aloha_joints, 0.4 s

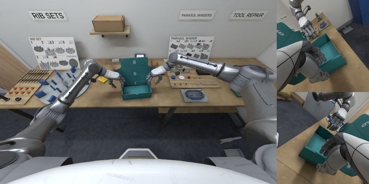R joints 64 51 -66 93 112 -55 -53, 634 -117 95, -1 11 -99, -9 99 11, 34, tips 14 26 134, 25 76 135, 7 76 136, -11 76 131. L joints 33 37 -23 109 77 -81 -33, 598 152 97, 2 -10 -99, -16 98 -10, 34, tips 14 -25 134, 25 -75 136, 6 -76 135, -11 -76 131. Torso joints 695. Base. Head 0 52. Camera 132 0 622, 62 0 -79, 0 -100 0
[0.576, 0.652, -0.398, 1.896, 1.349, -1.420, -0.571, 0.33, 0.014, -0.025, 0.134, 0.025, -0.075, 0.136, 0.006, -0.076, 0.135, -0.011, -0.076, 0.131, 1.115, 0.891, -1.151, 1.629, 1.961, -0.965, -0.930, 0.33, 0.014, 0.026, 0.134, 0.025, 0.076, 0.135, 0.007, 0.076, 0.136, -0.011, 0.076, 0.131, 0.695, 0.000, 0.000, 0.000, 0.001, 0.900]

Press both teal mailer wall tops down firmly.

[0.576, 0.656, -0.398, 1.948, 1.345, -1.431, -0.519, 0.33, 0.014, -0.026, 0.134, 0.025, -0.075, 0.135, 0.006, -0.076, 0.135, -0.011, -0.075, 0.130, 1.141, 0.827, -1.191, 1.600, 1.892, -0.954, -0.874, 0.33, 0.015, 0.026, 0.134, 0.025, 0.076, 0.135, 0.007, 0.076, 0.136, -0.011, 0.075, 0.131, 0.695, 0.000, 0.000, 0.000, 0.001, 0.900]
